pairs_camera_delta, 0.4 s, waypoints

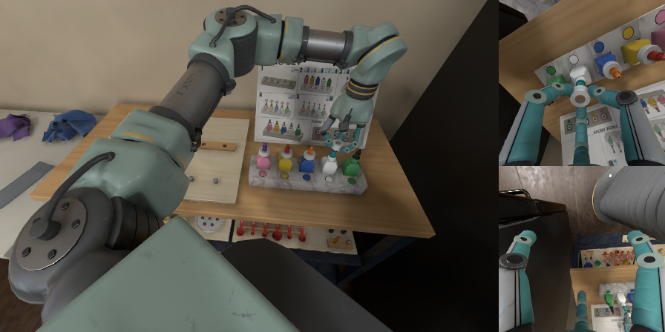R 395 192 204, 0 66 75, -76 -49 43, 142, tips 0 -82 147, 71 41 147, -71 41 147. L 246 -64 569, 0 66 75, -100 -1 1, 27, tips 0 19 146, 20 -12 146, -20 -12 146. Base. Head 41 49. Camera 1403, 0 -66 -75

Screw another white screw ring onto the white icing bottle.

R: position x=+0 y=+0 z=+0 rotation rx=+0.0 ry=+0.0 rz=+0.0 | L: position x=+0 y=+21 z=+24 rotation rx=+0.0 ry=+0.0 rz=+0.1 grip=-15 thumb thumb_x=+0 thumb_y=-11 thumb_z=-5 index index_x=-15 index_y=+9 index_z=-7 middle middle_x=+14 middle_y=+8 middle_z=-7 | base forward=+0 left=+0 turn_left=+0.0 | head pan=-0.1 tilt=+0.0
